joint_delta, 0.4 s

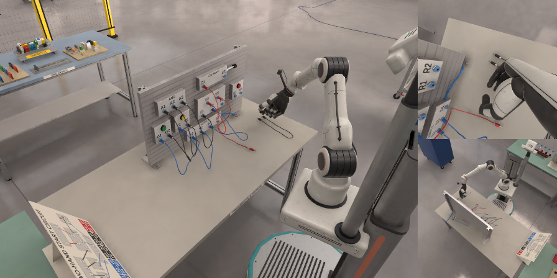R joints 58 38 91 26 58 13, 551 -430 127, 59 65 -49, 6 -63 -77, 12, tips 24 43 155, 25 90 156, 9 62 105, -14 57 94, -30 55 84. Torso joints 531. Base. Camera 43 970 1093, 40 -67 -63, -85 -52 1

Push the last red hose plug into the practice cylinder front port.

R505466616669426168499t501501500i501497500m500499499r500500500l500500500
